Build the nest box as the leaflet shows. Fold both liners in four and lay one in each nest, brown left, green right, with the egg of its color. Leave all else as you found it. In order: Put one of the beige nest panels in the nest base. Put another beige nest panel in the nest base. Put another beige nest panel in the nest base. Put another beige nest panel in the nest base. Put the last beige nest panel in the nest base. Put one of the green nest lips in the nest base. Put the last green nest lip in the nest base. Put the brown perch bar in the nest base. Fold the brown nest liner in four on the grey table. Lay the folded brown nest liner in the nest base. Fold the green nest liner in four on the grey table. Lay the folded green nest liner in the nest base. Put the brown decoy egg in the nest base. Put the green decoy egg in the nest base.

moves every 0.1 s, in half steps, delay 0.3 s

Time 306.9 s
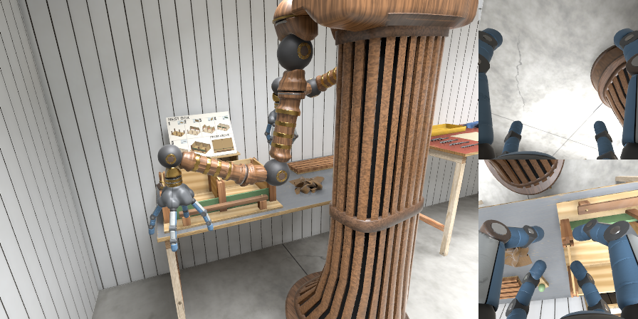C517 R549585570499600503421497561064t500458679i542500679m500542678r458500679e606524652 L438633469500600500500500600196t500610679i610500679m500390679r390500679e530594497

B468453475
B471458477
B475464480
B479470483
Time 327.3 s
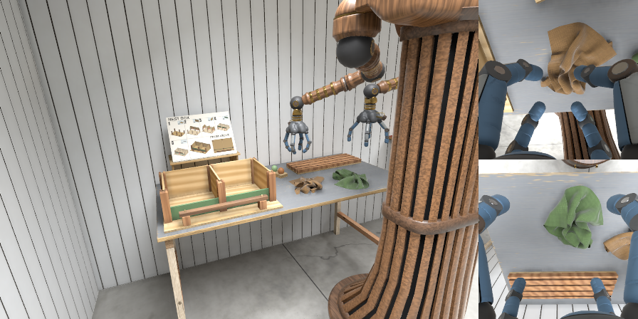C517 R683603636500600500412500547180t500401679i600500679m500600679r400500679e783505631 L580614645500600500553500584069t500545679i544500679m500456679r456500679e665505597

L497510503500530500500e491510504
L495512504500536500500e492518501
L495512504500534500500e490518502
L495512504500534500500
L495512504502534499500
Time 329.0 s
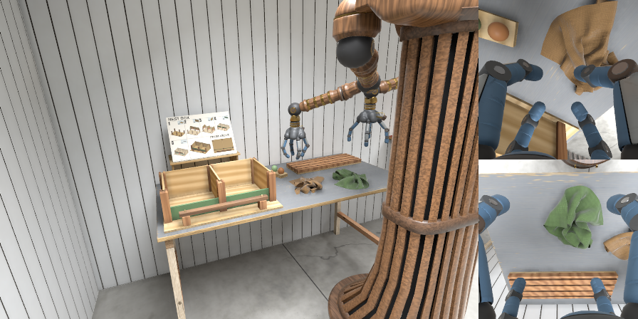C517 R683603636500600500412500547180t500401679i600500679m500600679r400500679e783505631 L578624650500600499600500509070t500545679i544500679m500456679r456500679e660518596

L497512503502534499500e486512504
L495512504502534499500
L495512504500532500500
L497510503500528500500
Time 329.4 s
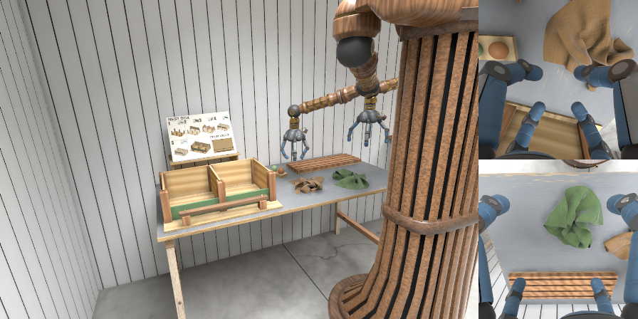C517 R683603636500600500412500547180t500401679i600500679m500600679r400500679e783505631 L577627652500600500598500479070t500545679i544500679m500456679r456500679e658523595

L496506502500520500500
L496504500500514500500
L497502499502508499500
L499500498502504499500
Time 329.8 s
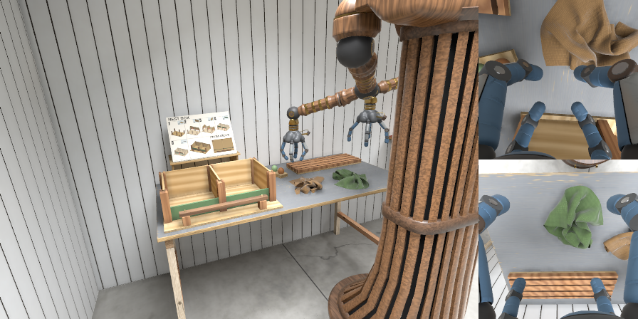C517 R683603636500600500412500547180t500401679i600500679m500600679r400500679e783505631 L577630653500600500590500457070t500545679i544500679m500456679r456500679e657527595

hold
hold
Le496514495
Le495538483
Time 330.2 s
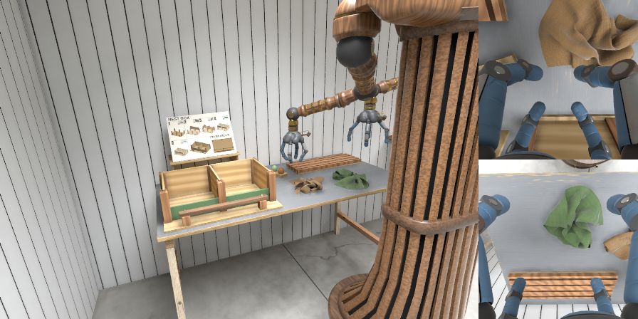C517 R683603636500600500412500547180t500401679i600500679m500600679r400500679e783505631 L576631653500600500588500452070t500545679i544500679m500456679r456500679e657527595

Le493558473
Le489564470
Le485564469
Le482562468
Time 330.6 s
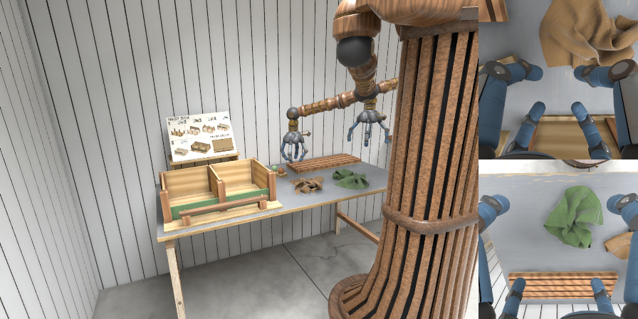C517 R683603636500600500412500547180t500401679i600500679m500600679r400500679e783505631 L577630654500600500588500452070t500545679i544500679m500456679r456500679e657531593

Le478560468
Le474558470
Le470554471
Le468552470
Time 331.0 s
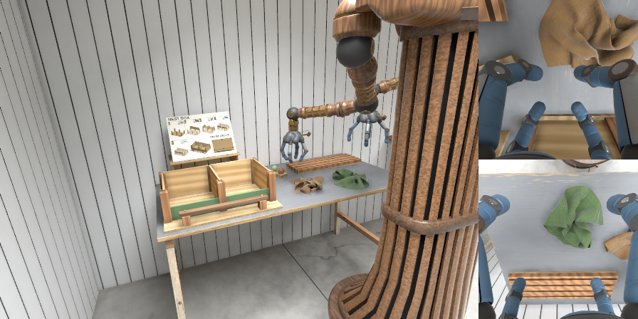C517 R683603636500600500412500547180t500401679i600500679m500600679r400500679e783505631 L577630654500600500588500452070t500545679i544500679m500456679r456500679e655545585

Le464550472
Le463546474
Le461544475
Le459540476
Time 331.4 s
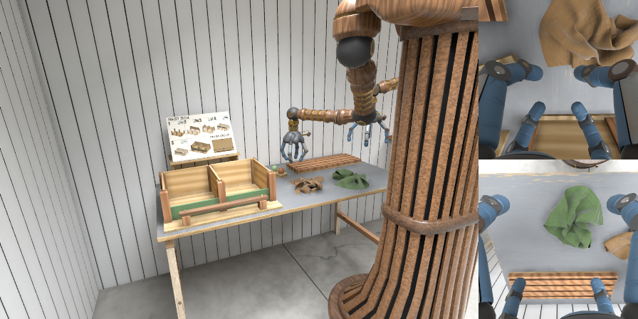C517 R683603636500600500412500547180t500401679i600500679m500600679r400500679e783505631 L577630654500600500588500452070t500545679i544500679m500456679r455500679e649557578

Le458538477
Le457534479
Le457530479
Le457528481
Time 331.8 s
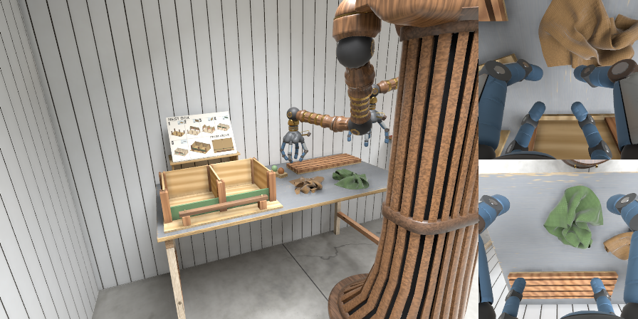C517 R683603636500600500412500547180t500401679i600500679m500600679r400500679e783505631 L576631653500600500588500453070t500545679i544500679m500456679r455500679e641567572

Le456526484
Le457522486
Le457518486
Le458516487
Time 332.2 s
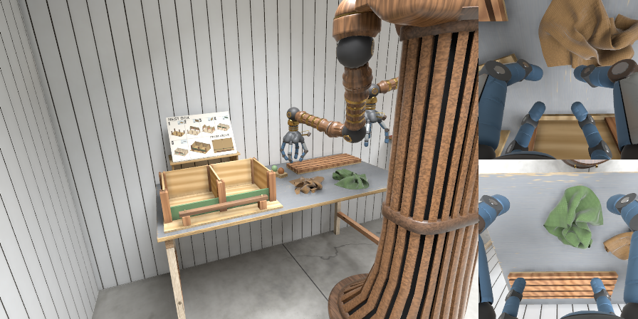C517 R683603636500600500412500547180t500401679i600500679m500600679r400500679e783505631 L577631653500600500588500453070t500545679i544500679m500456679r455500679e632575566

Le460516489
Le461514490
Le462510492
Le465508493
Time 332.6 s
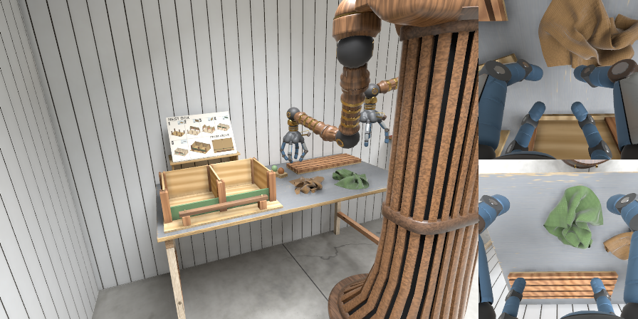C517 R683603636500600500412500547180t500401679i600500679m500600679r400500679e783505631 L577631654500600500588500452070t500545679i544500679m500456679r455500679e623580562

Le470506495
hold
hold
hold
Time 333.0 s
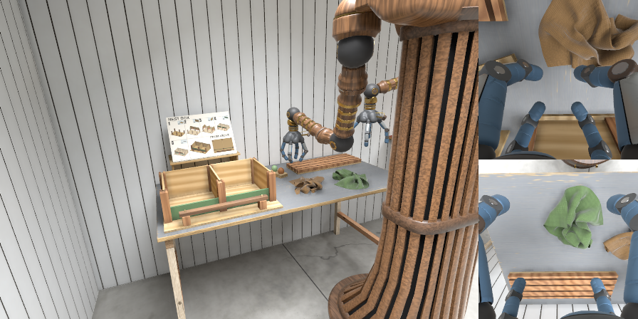C517 R683603636500600500412500547180t500401679i600500679m500600679r400500679e783505631 L577631653500600500588500452070t500545679i544500679m500456679r455500679e614583558

L499498498
L500496500
L499494503
L498492505503500501500e490498507
L497490508e485498506
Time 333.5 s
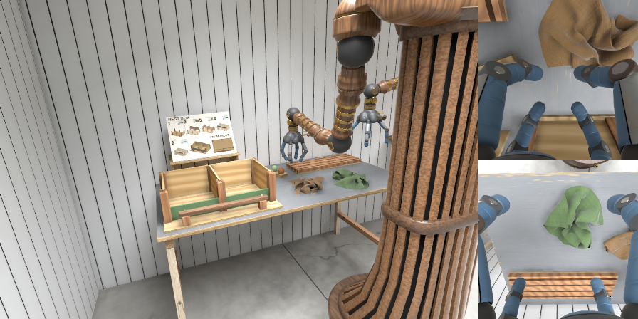C517 R683603636500600500412500547180t500401679i600500679m500600679r400500679e783505631 L577631654500600500588500452070t500545679i544500679m500456679r455500679e613584558

L498486510504500500500e486496508
L497482514e485496511
L498482516504500500500e483496511
L499482518506500500500e481496510
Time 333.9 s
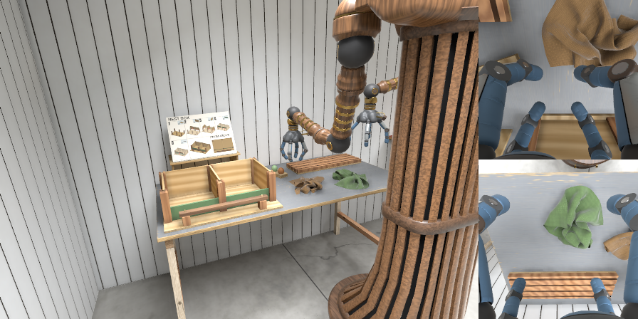C517 R683603636500600500412500547180t500401679i600500679m500600679r400500679e783505631 L576629655499600501588501453070t500545679i544500679m500456679r455500679e612583559

L497480519506500500500e478494509
L496478517506500500500e476494510
L496478517506500500500e473494509
L498480516506500500500e472494510
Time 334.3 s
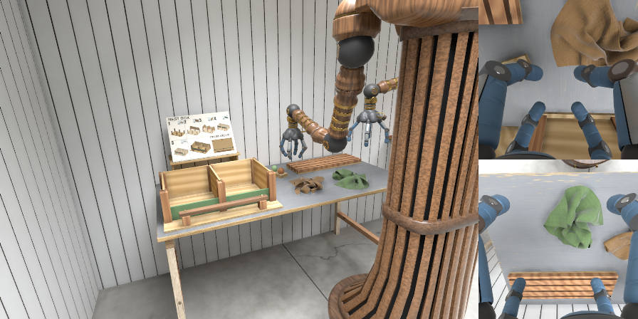C517 R683603636500600500412500547180t500401679i600500679m500600679r400500679e783505631 L576626659499600505588503452070t500545679i544500679m500456679r455500679e608583560

L498482516504500500500e469494509
L497482514504500500500e467496510
L498484510504500500500e467496505
L499488507e467496503
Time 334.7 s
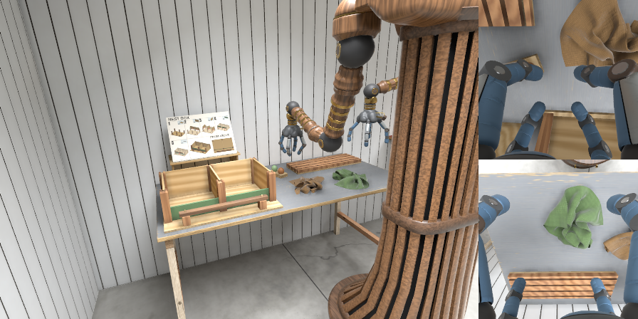C517 R683603636500600500412500547180t500401679i600500679m500600679r400500679e783505631 L576621664499600509588505453070t500545679i544500679m500456679r455500679e603582561

L498490505e464494502
L499494503502502499500e463496500
Le464496498
L498500494e464496496
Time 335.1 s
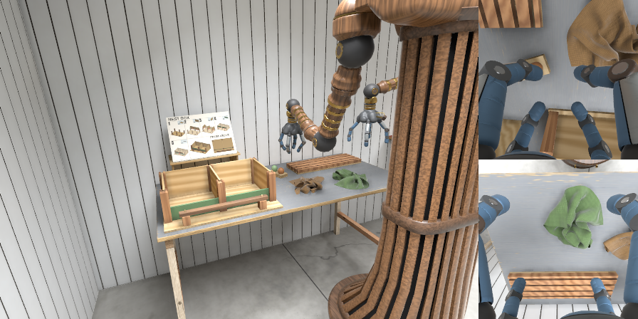C517 R683603636500600500412500547180t500401679i600500679m500600679r400500679e783505631 L576618667498599511588507453070t500545679i544500679m500456679r455500679e595582562

L499504492e464496496
L499508487497500499500e465496495
L498510486e465496495
L499512483497500499500e467496494
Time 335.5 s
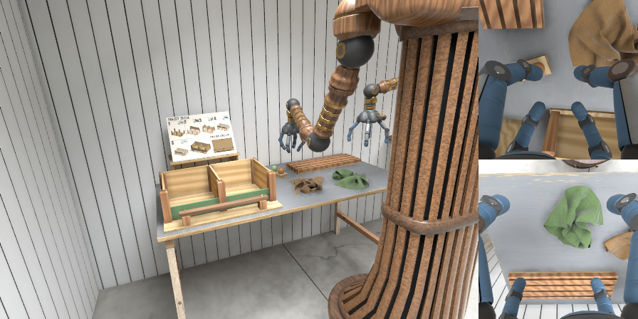C517 R683603636500600500412500547180t500401679i600500679m500600679r400500679e784505631 L576618668498599512588507452070t500545679i544500679m500456679r455500679e588581561

L499516481495500498500e469496494
L500518478495500498500e471496493
L500518478495500498500e473498492
L501518476495500498500e473498492
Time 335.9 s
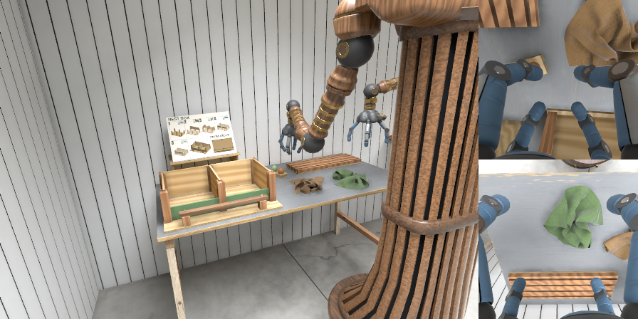C517 R683603636500600500412500547180t500401679i600500679m500600679r400500679e784505631 L576620665498600510588506452070t500545679i544500679m500456679r455500679e581581558

L499518477495500498500e475496491
L499516477495500498500e479496491
L500516478e482496493
L500516478496500500500e482498494
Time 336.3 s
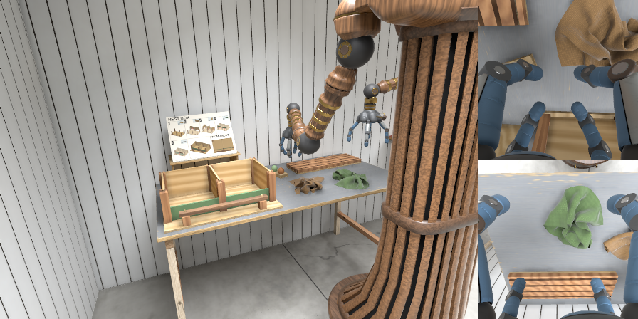C517 R683603636500600500412500547180t500401679i600500679m500600679r400500679e784505631 L576625660499600506588504452070t500545679i544500679m500456679r455500679e575582555

L500514480496498500500e484496498
L500510485e487496501
L499506487497500499500e492496501
L500504489e495496504
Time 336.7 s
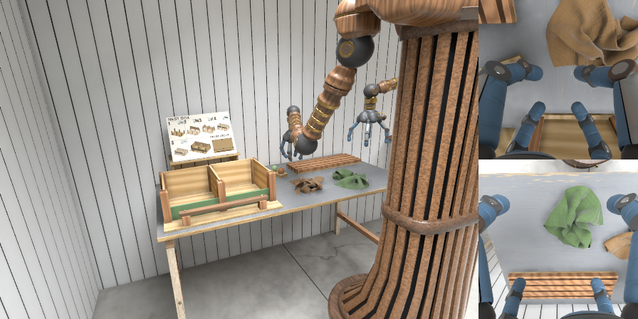C517 R683603636500600500412500547180t500401679i600500679m500600679r400500679e784505631 L576629656499600502588502452070t500545679i544500679m500456679r455500679e571582552

L500502494e495496504
L498500496e496496506
Le497498508
hold
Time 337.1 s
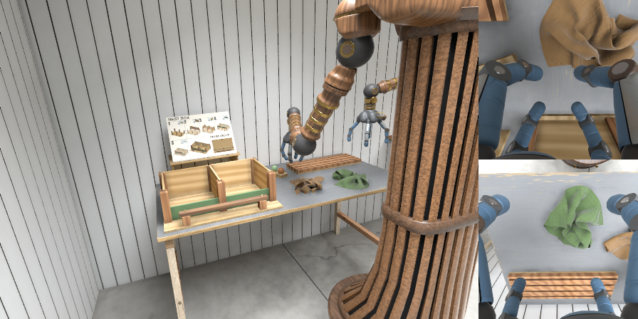C517 R683603636500600500412500547180t500401679i600500679m500600679r400500679e784505631 L576630654500600500588501453070t500545679i544500679m500456679r455500679e570582551

hold
hold
Le479488507
Le460480508
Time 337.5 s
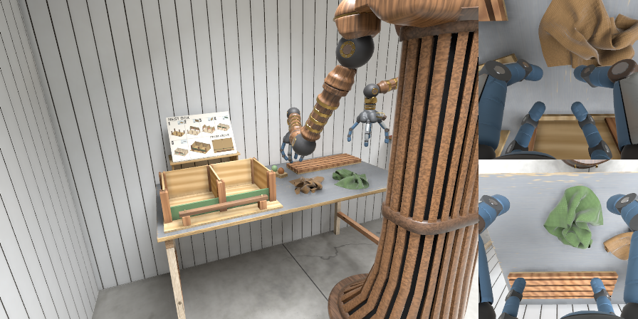C517 R683603636500600500412500547180t500401679i600500679m500600679r400500679e784505631 L576631653500600500588500453070t500545679i544500679m500456679r455500679e569582551

Le454476509
Le454476509
Le455474511
L499498498499500498500e455472511
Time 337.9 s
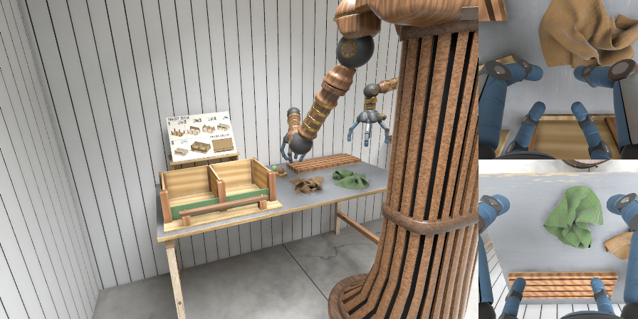C517 R683603636500600500412500547180t500401679i600500679m500600679r400500679e784505631 L577631653499600500588501453070t500545679i544500679m500456679r455500679e563579551

Le453468513
Le453466513
Le453462513
Le452460516
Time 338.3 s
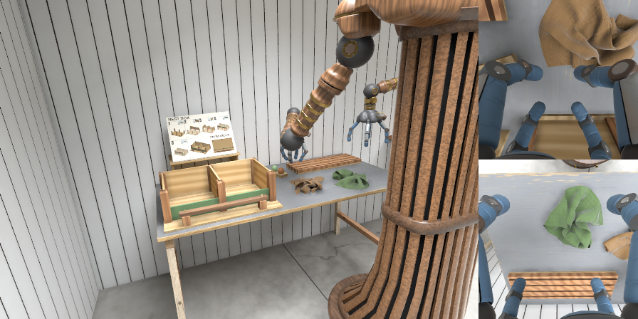C517 R683603636500600500412500547180t500401679i600500679m500600679r400500679e784505631 L576631654499600500588501453070t500545679i544500679m500456679r455500679e555575552

Le452458516
Le456454519
Le458452520
Le461450521
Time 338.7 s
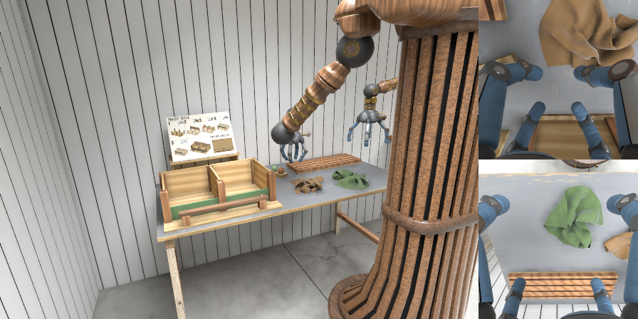C517 R683603636500600500412500547180t500401679i600500679m500600679r400500679e784505631 L576631654499600500588501453070t500545679i544500679m500456679r455500679e545568554

Le464448522
Le464444524
Le468444527
Le470442528
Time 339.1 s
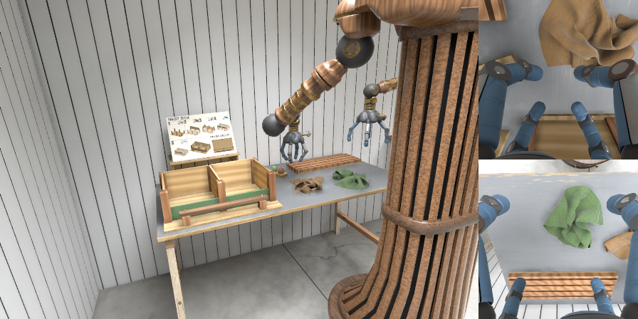C517 R683603636500600500412500547180t500401679i600500679m500600679r400500679e784505631 L576631654499600500588501453070t500545679i544500679m500456679r455500679e535558557

Le475440528
Le479440528
Le483438531
L500498496e485438532
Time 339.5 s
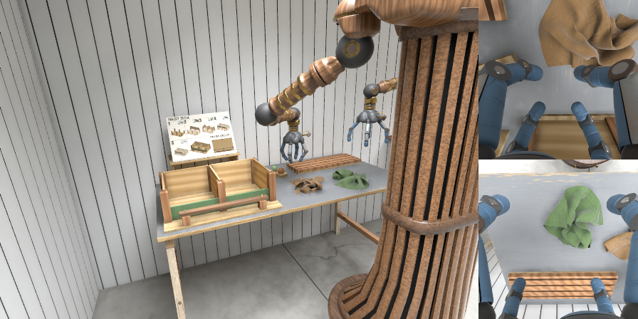C517 R683603636500600500412500547180t500401679i600500679m500600679r400500679e784505631 L576631654499600500588501453070t500545679i544500679m500456679r455500679e528545562

Le491444530
L499498498
hold
hold
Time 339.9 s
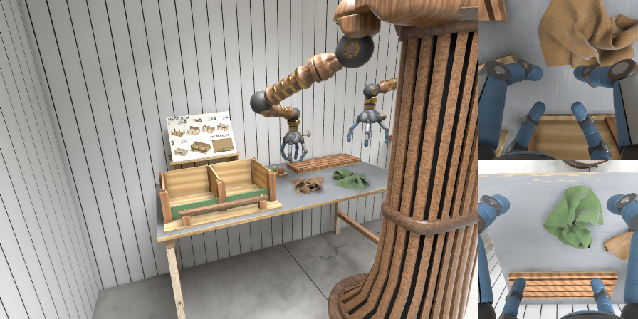C517 R683603636500600500412500547180t500401679i600500679m500600679r400500679e784505631 L576631653499600500588501453070t500545679i544500679m500456679r455500679e523532568

hold
L499498498500502500500t500494500i495500500m500505500r505500500
L501500497500504500500t500490500r510500500
L501500497500510500500t500495500r505500500
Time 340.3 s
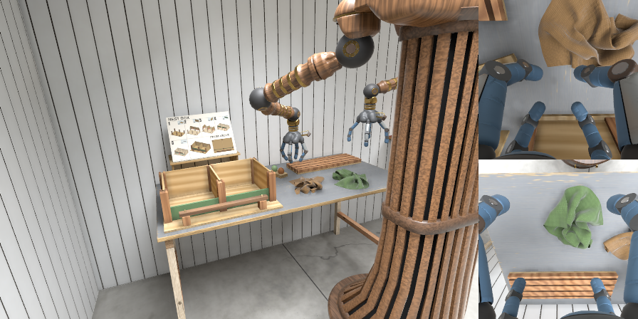C517 R683603636500600500412500547180t500401679i600500679m500600679r400500679e784505631 L576631653500600500588500453070t500545679i544500679m500456679r455500679e522528570

L499502498500516500500t500495500i495500500m500505500r505500500
L499504498500522500500t500498500i495500500m500505500r503500500e504494509
L499506498500528500500t500497499i497500499m500503499r504500499
L499508498500532500500t500489496i485500494m500515494r516500494
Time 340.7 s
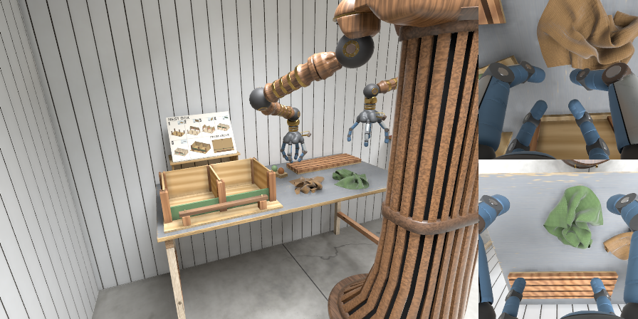C517 R683603636500600500412500547180t500401679i600500679m500600679r400500679e784505631 L576631653500600500585500448057t500537679i539500679m500461679r462500679e522528570

L501508497500534500500t500497499i496500499m500504499r504500499
L501508497502534499500t500494497i490500496m500510496r509500496e505492511
L502506499502534499500t500506502i507500503m500493503r492500503
L499506498500534500500
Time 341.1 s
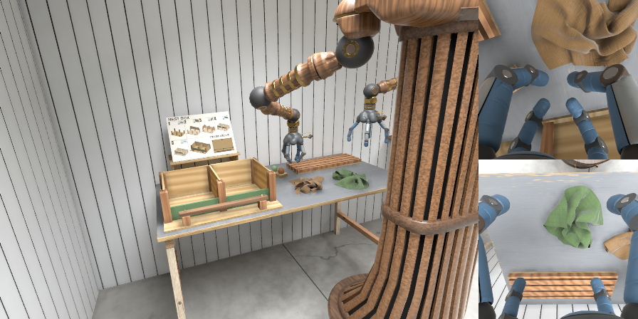C517 R683603636500600500412500547180t500401679i600500679m500600679r400500679e784505631 L576633653500600500572500430039t500529677i529500676m500471676r472500676e523527571

L499508498500534500500
L499508498500534500500t500502501
L501508497500534500500i501500501m500499501
L499506498500534500500e507494512
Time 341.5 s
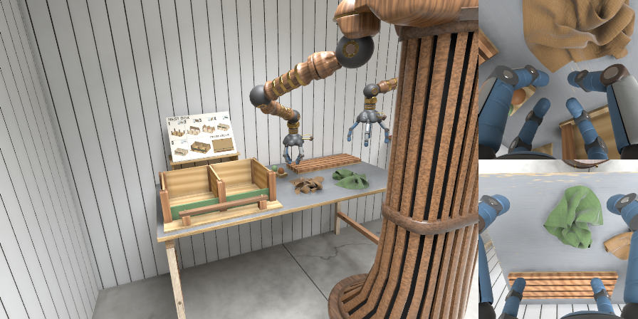C517 R683603636500600500412500547180t500401679i600500679m500600679r400500679e784505631 L576635654500600500551500414047t500534678i533500678m500467678r467500678e523525572

L499506498500534500500
L500508500500532500500
L502508499500532500500
L501506497500534500500e506494508
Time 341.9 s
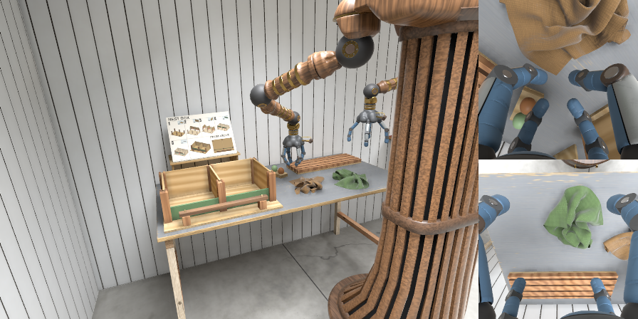C517 R683603636500600500412500547180t500401679i600500679m500600679r400500679e784505631 L576637654500600500527500404051t500535679i535500679m500465679r466500678e524524574

L499508498502534499500
L499508498500534500500
L501508497500534500500
L499506498500534500500e509496511
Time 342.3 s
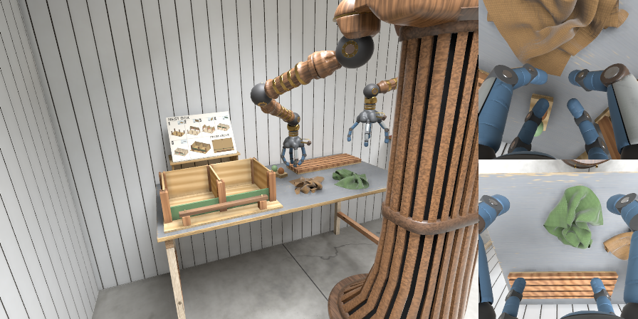C517 R683603636500600500412500547180t500401679i600500679m500600679r400500679e784505631 L577639654500600500501500400051t500535679i535500679m500465679r466500678e524523575

L499508498500532500500
L500506500500532500500
L501508497500534500500
L499508498500534500500
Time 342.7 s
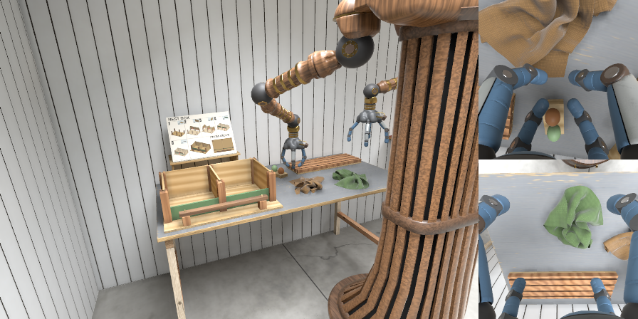C517 R683603636500600500412500547180t500401679i600500679m500600679r400500679e784505631 L576641654500600500472500404051t500535679i535500679m500465679r466500678e525522577

L500508500502532499500e509498511
L500504500502520499500
hold
hold
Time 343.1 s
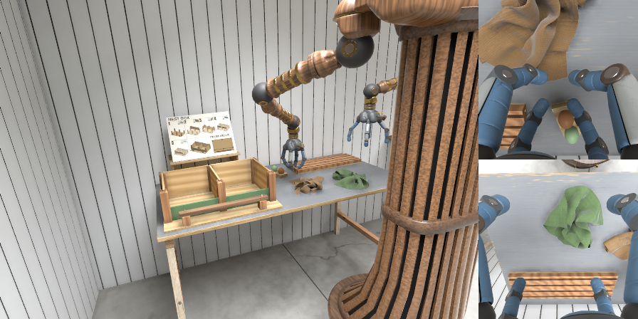C517 R683603636500600500412500547180t500401679i600500679m500600679r400500679e784505631 L577643654500600500451500413051t500535679i535500679m500465679r466500678e526522577

L501502497500514500500
L502506499500528500500
L500508500500532500500
L500508500500534500500
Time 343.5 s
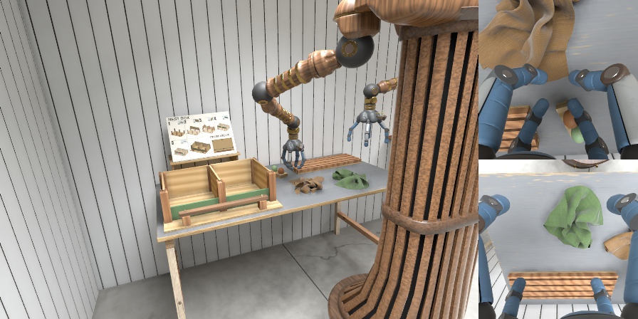C517 R683603636500600500412500547180t500401679i600500679m500600679r400500679e784505631 L577644655500600500445500417051t500535679i535500679m500465679r466500678e526521578

L500510500500534500500
L500510500500534500500e512500512
L500508500500534500500e512498512
L502508499500534500500e511500511
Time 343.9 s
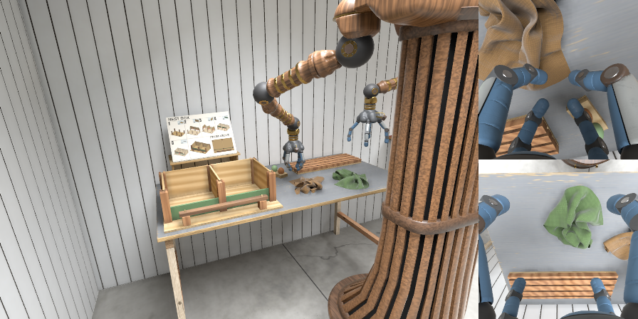C517 R683603636500600500412500547180t500401679i600500679m500600679r400500679e784505631 L577646655500600500424500436051t500535679i535500679m500465679r466500678e528522579

L502508499502534499500
L500508500502534499500
L500508500500532500500
L500510500500532500500
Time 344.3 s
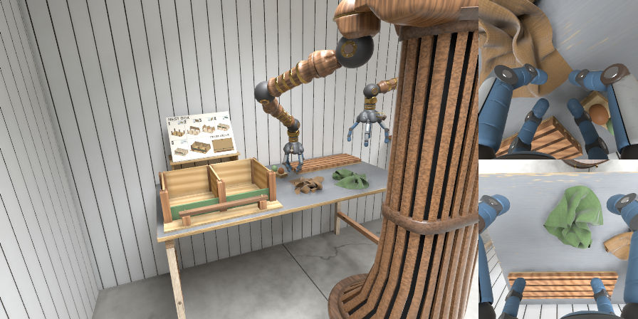C517 R683603636500600500412500547180t500401679i600500679m500600679r400500679e784505631 L577648655500600500411500455051t500535679i535500679m500465679r466500678e529521581

L500510500501534502500e514502512
L502508499501534502500e514500512
L502508499500534500500e513502510
L500508500500534500500
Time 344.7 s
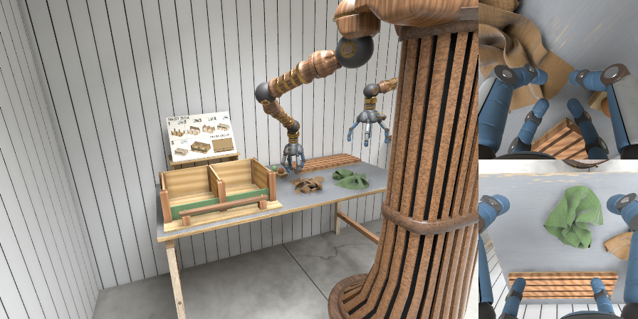C517 R683603636500600500412500547180t500401679i600500679m500600679r400500679e784505631 L577651656500600500402500479051t500535679i535500679m500465679r466500678e530522582

L500508500502532499500
L500508500502532499500
L500510500500532500500
L500512500500528500500
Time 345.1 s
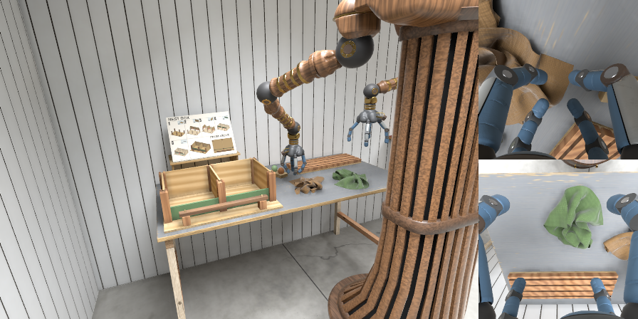C517 R683603636500600500412500547180t500401679i600500679m500600679r400500679e784505631 L577653657500600500400500505051t500535679i535500679m500465679r466500678e532522583

L499518498500520500500
L499522498500514500500e517514508
L501526497500508500500e518516507
L499526498e516518502
